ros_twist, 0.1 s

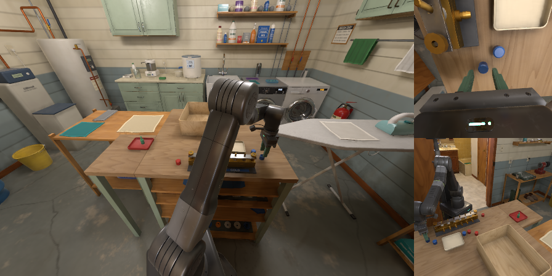R 339 -521 913, 0 0 -100, 92 -40 0, 42. Base. Camera -87 -33 1415, 76 -28 -58, -35 -94 0

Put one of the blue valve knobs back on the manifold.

twist: {linear: {x: -0.002, y: 0.002, z: -0.134}, angular: {x: 0.04, y: -0.02, z: 0.01}}
gripper: {position: 0.042}
cmd_vel: {linear: {x: 0.000, y: 0.000}, angular: {z: 0.00}}
